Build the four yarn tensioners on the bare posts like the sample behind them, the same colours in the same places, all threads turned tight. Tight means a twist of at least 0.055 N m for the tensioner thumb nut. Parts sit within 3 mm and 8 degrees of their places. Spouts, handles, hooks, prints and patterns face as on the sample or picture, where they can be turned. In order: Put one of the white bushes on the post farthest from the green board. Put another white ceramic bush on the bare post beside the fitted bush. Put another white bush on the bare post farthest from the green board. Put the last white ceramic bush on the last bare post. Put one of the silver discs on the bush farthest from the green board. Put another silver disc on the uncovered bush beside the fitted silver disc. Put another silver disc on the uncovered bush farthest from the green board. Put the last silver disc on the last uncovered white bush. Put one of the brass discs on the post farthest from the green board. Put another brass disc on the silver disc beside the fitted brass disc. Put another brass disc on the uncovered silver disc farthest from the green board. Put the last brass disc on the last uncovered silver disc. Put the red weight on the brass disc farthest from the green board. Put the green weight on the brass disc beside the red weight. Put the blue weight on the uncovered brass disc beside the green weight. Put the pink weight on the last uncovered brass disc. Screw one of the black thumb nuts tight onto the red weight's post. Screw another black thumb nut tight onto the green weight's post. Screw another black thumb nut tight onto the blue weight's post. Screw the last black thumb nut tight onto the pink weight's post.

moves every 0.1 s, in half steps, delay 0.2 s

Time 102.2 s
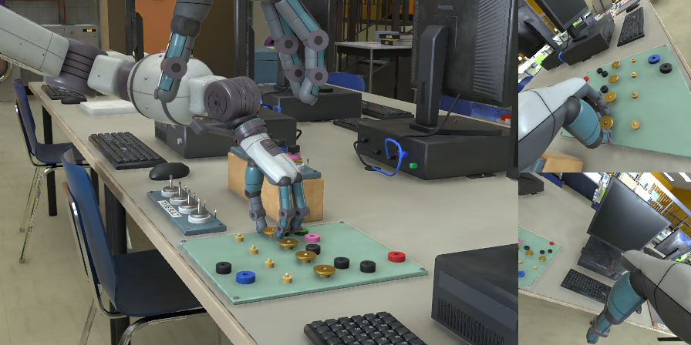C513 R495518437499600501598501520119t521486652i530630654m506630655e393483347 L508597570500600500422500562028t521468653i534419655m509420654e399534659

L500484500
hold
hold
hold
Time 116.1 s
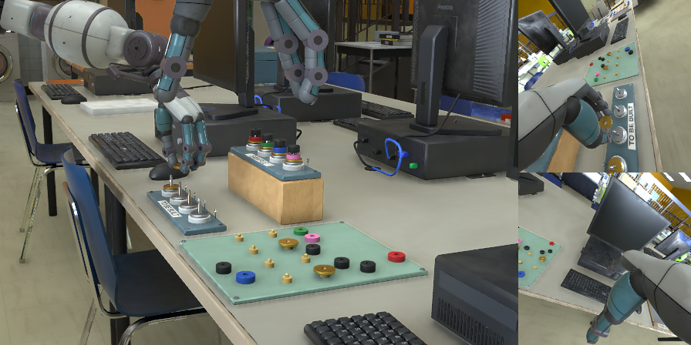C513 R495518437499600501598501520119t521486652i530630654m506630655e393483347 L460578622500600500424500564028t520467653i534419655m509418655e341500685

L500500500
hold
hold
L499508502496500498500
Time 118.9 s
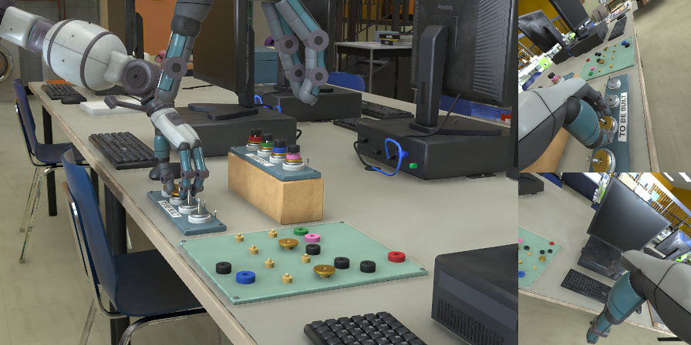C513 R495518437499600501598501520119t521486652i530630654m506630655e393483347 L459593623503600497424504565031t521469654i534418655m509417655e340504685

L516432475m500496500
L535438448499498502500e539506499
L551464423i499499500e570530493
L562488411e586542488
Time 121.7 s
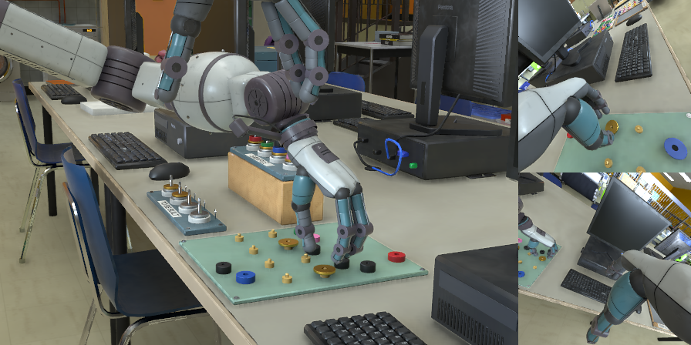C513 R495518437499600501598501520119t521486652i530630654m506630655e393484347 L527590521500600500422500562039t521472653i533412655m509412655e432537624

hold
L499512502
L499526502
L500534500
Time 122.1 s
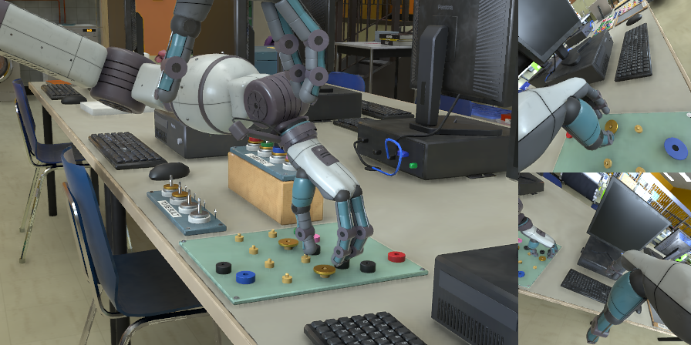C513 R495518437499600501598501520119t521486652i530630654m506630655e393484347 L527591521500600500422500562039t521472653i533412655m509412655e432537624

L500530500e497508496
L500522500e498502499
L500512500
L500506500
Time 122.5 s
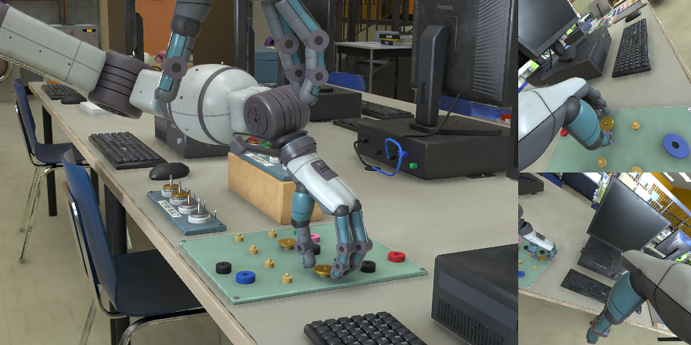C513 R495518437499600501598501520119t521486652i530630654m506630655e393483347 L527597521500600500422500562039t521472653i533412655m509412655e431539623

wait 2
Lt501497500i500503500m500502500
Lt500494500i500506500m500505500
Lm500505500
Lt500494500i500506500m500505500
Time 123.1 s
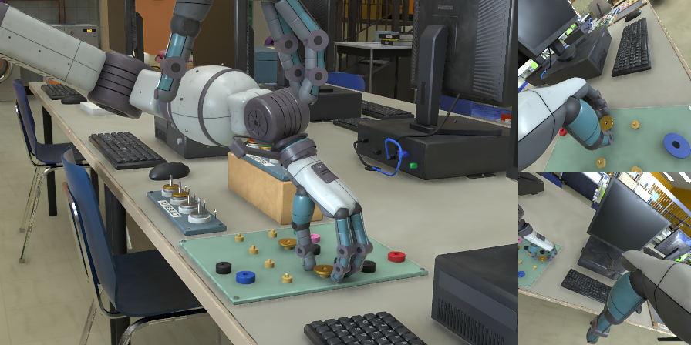C513 R495518437499600501598501520119t521486652i530630654m506630655e393483347 L527597521500600500422500562039t521472654i533413655m509413655e431539623

Lt500494500m500505500
Lt500499500i500501500m500505500
Lt500499499m500502500
Lt501493498i500504499m500501499
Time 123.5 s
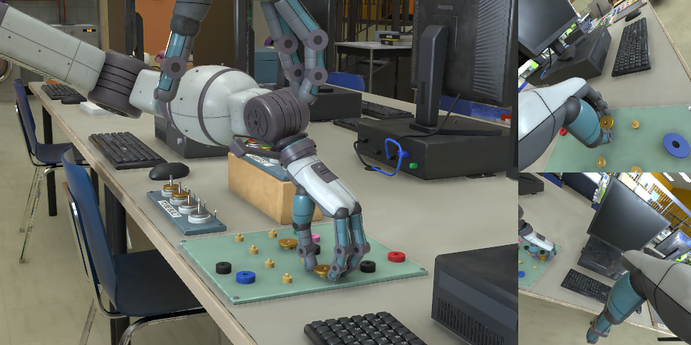C513 R495518437499600501598501520119t521486652i530630654m506630655e393483347 L527597521500600500422500562029t521468654i534418655m509419655e431539623

Lt501490498i500506499m500502499
hold
L497500501
L498496499
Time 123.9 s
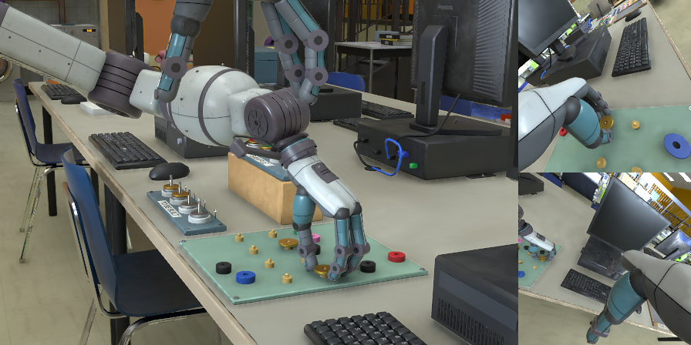C513 R495518437499600501598501520119t521486652i530630654m506630655e393483347 L528597521500600500422500562028t521468653i534419655m509420655e431539623

L500490500
L500482500
L500480500
L500486500
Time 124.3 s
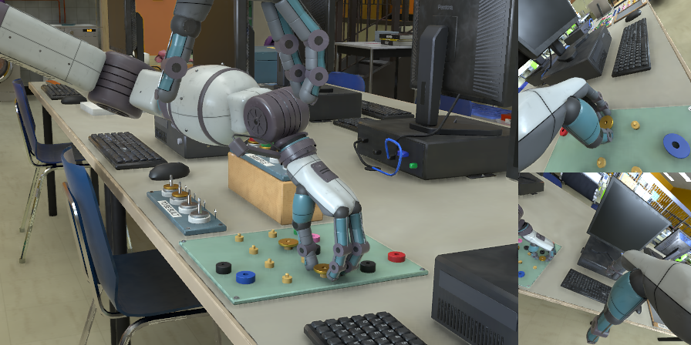C513 R495518437499600501598501520119t521486652i530630654m506630655e393483347 L527596521500600500422500562028t521467654i534419655m509419655e431539624

hold
hold
hold
L500486500
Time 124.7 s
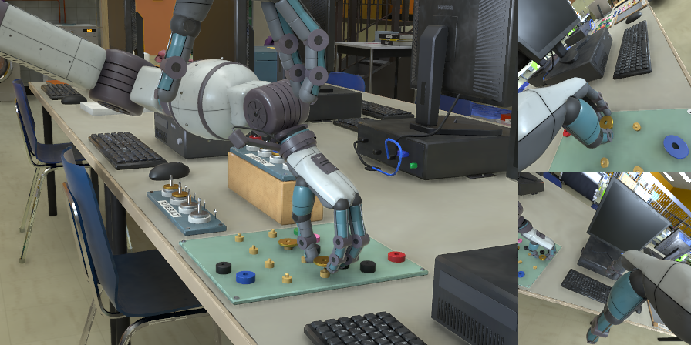C513 R495518437499600501598501520119t521486652i530630654m506630655e393483347 L527593521500600500422500562028t521467654i534419655m509419655e431538624

L499470502
L496452507
L486444517
L469448545e478474552
L448460570e459476576
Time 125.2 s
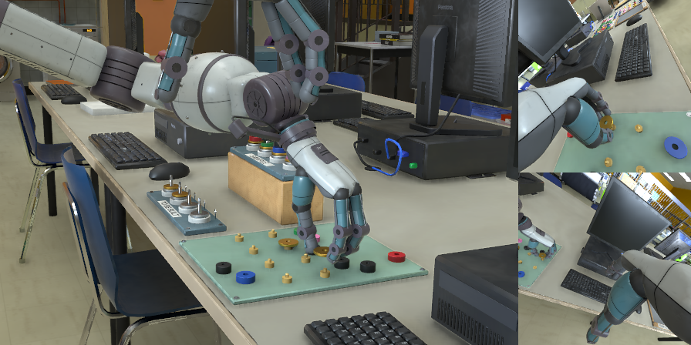C513 R495518437499600501598501520119t521486652i530630654m506630655e393483347 L527586522500600500422500562028t521467654i534419655m509419655e431535627

L439478587e441484587
L434490592e432490583
L434498592e426490581
L435500590e424486577
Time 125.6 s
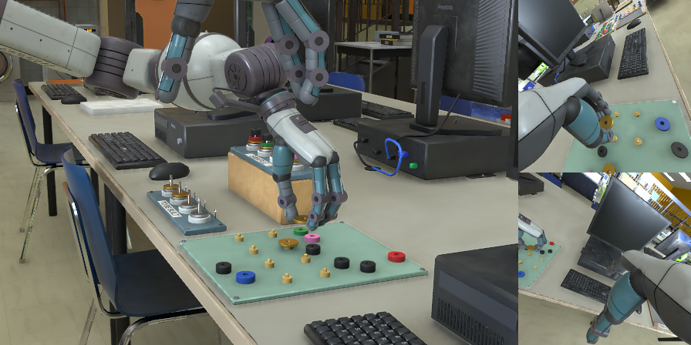C513 R495518437499600501598501520119t521486652i530630654m506630655e393484347 L518579534501600500422501562028t521467654i534419655m509419655e424531639

L435502590501502503500
L436500593
L434500592
L434500592499502502500t502492498m499504498
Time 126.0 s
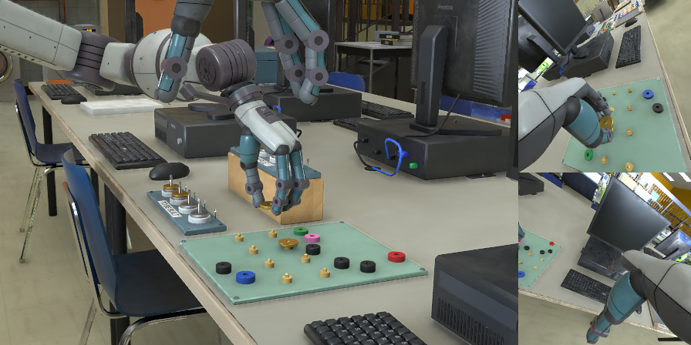C513 R495518437499600501598501520119t521486652i530630654m506630655e393483347 L503579555501600500422500563028t521467654i534419655m509419655e403528659

L435498590e410466560
L435500590e407460558
L435498590
L435500590
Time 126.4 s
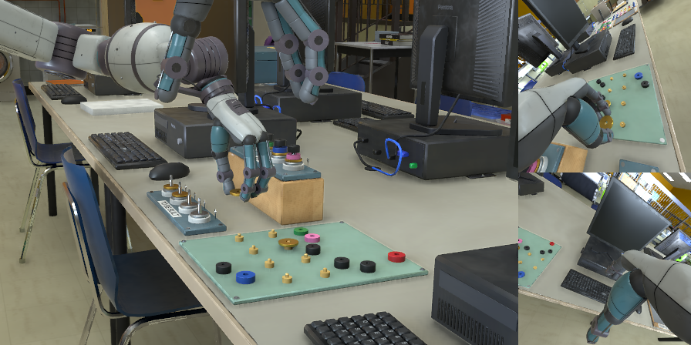C513 R495518437499600501598501520119t521486652i530630654m506630655e393483347 L491579572501600500423501564028t521467653i534419655m509420654e388524669

L436500593
L438498589501502503500
L446498578
L456500560
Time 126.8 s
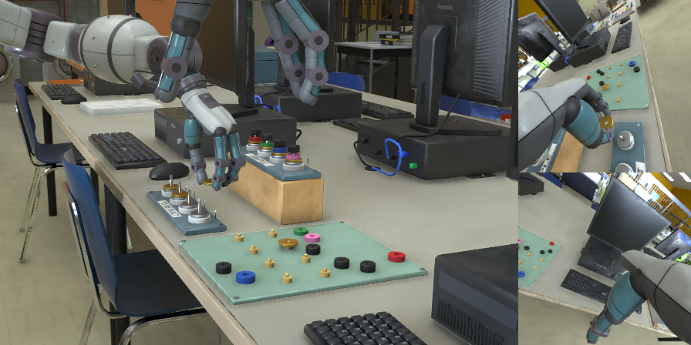C513 R495518437499600501598501520119t521486652i530630654m506630655e393483347 L477579591501600500423501564027t522467653i534419655m509420654e368516679

L470500543
L479500530
L489500517500502500500
L495500509
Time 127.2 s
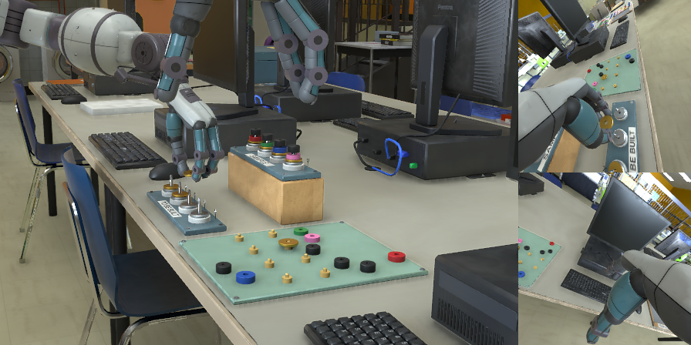C513 R495518437499600501598501520119t521486652i530630654m506630655e393483347 L467578605500600500423500564027t522467653i534419655m509420654e354509683

hold
Lt501492499i498506498m500502499
hold
hold
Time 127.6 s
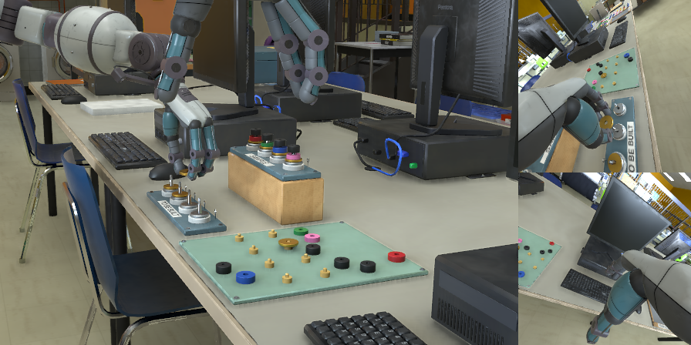C513 R495518437499600501598501520119t521486652i530630654m506630655e393483347 L466578607500600500424500565027t522467653i534419655m509420654e351507684

L502508501497500501500
L503520504495500502500
L503528504495500502500
L502530501496500500500e503502499
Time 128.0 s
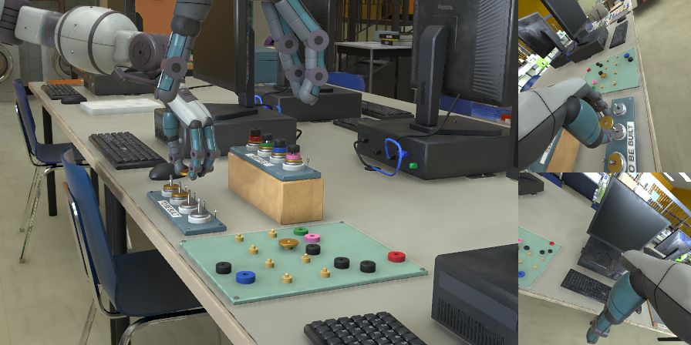C513 R495518437499600501598501520119t521486652i530630654m506630655e393483347 L466579607500600499424501565028t521468654i533419655m509420654e351508684

L500524500
L499518502
L500518500
L500520500
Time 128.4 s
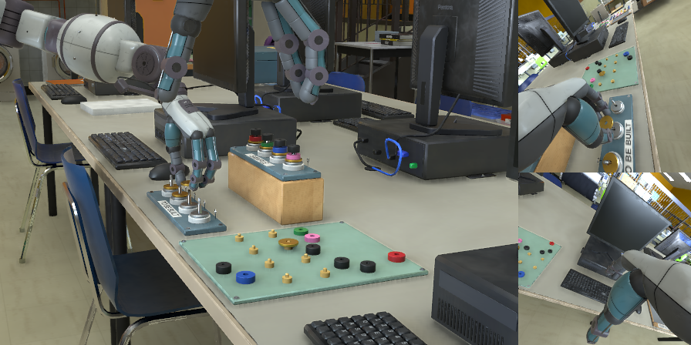C513 R495518437499600501598501520119t521486652i530630654m506630655e393483347 L466584607500600496424502565028t521468654i533419655m509420654e352508684

L500520500
L500520500
L500520500
L500522500
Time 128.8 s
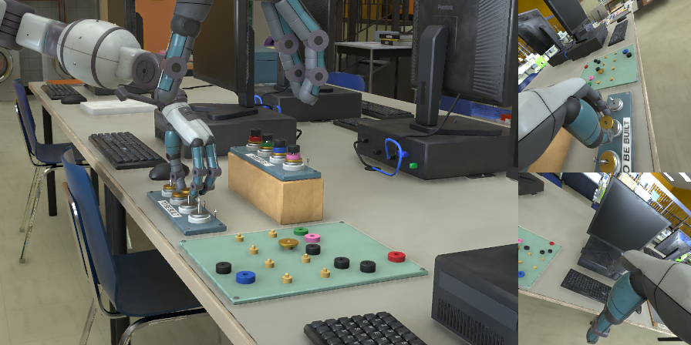C513 R495518437499600501598501520119t521486652i530630654m506630655e393483347 L466588607500600496424502565028t521468654i533419655m509420654e352510683

L500520500
L500518500t500492499
L500510500
hold
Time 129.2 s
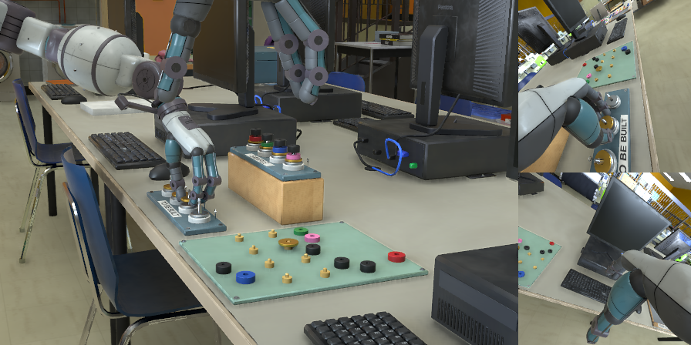C513 R495518437499600501598501520119t521486652i530630654m506630655e393483347 L466593607500600496424502565028t521468654i533419655m509420654e353512683

hold
Lt500496499i500503499m500501500
L500498500t501500500i500501500m500501500
Lt500501500i500499500m500499500
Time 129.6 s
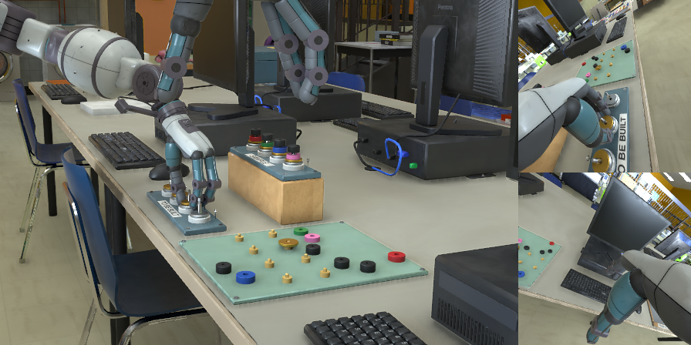C513 R495518437499600501598501520119t521486652i530630654m506630655e393483347 L466594607500600496424502565028t521468654i533419655m509420654e353512683

L500496500
L500490500t500501500i500499500m500498500
L500482500t500501500i500499500m500498500
L500468500t500505500i500494500m500495500
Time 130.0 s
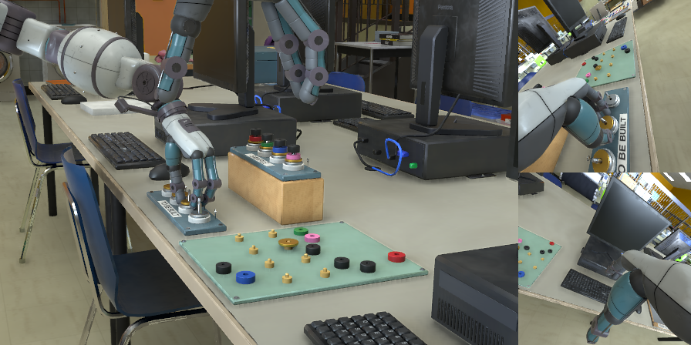C513 R495518437499600501598501520119t521486652i530630654m506630655e393483347 L466594607500600496424502565031t521469654i533418655m509419654e353512683

L502456501499500502500t500504499m500495500
L505440496t500502499
L511434488500498500500t501499499i500499499
L528448470500490500500
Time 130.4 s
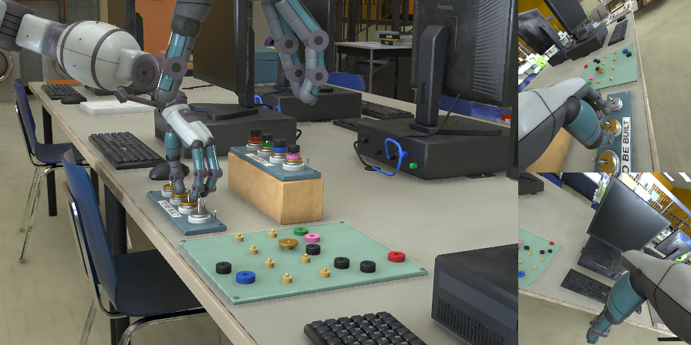C513 R495518437499600501598501520119t521486652i530630654m506630655e393483347 L466587607499600496424502565039t521473654i534413655m509415654e352510683

L545474451500482500500m500499500e550516491
L553490440500474500500
L556500439502468501500
L554504438502464501500
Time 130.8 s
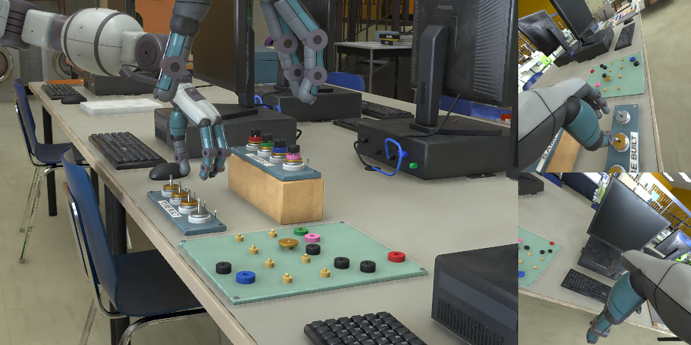C513 R495518437499600501598501520119t521486652i530630654m506630655e393484347 L473577600500600496418502558039t521472653i533412654m509413654e361512682

L554506438501464498500
L551506439501464498500
L553506440503464499500e578546458
L554506438503464499500e584544450
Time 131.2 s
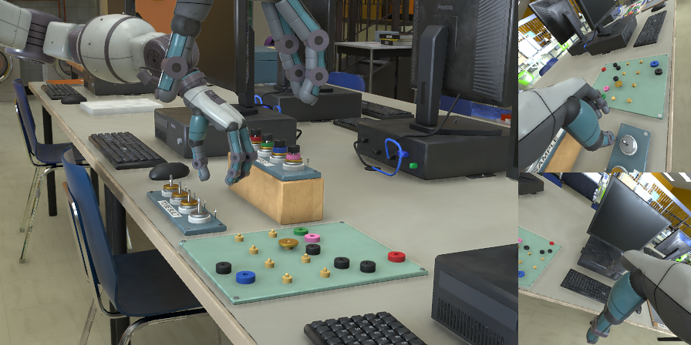C513 R495518437499600500598501520119t521486652i530630654m506630655e393484347 L485577587500600496406501535039t521472653i534412654m509412654e376522675

L554506438503464499500e585544444
L554508438503464499500e584544439
L554508438503464499500e585542432
L554508438503464499500e583538427
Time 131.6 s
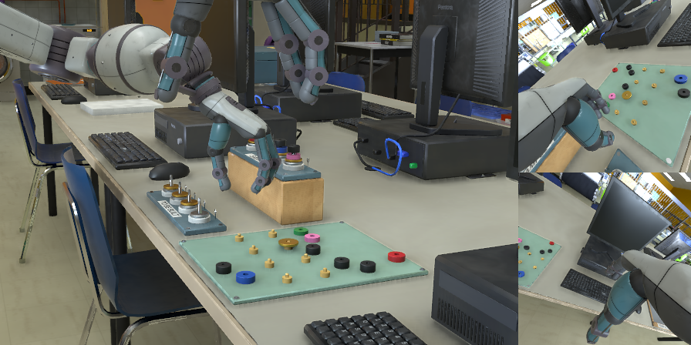C513 R495518437499600500598501520119t521486652i530630654m506630655e393484347 L496578574500600497400500510039t521472653i534412654m509412654e394530664

L553512440503464499500e582536421
L552520442503464499500e577534417
L546532445504464500500
L536538458504464500500
